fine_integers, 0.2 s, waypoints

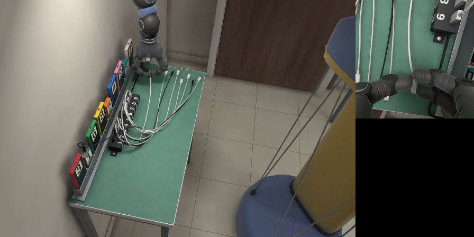R 544 -640 861, 3 1 -100, 88 -48 2, 1, tips 0 -15 159, 15 5 160, -15 13 160. Base. Camera 896 324 1889, -28 -54 -79, -91 41 4
54405,-63967,86136,26946,16041,554,130,0,-1458,15929,1517,524,15960,-1517,1318,16002,0,0,0

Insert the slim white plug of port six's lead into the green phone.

55760,-61793,89493,26860,14838,3335,0,0,-908,15577,1517,214,15788,-1517,869,15802,-2,0,-6
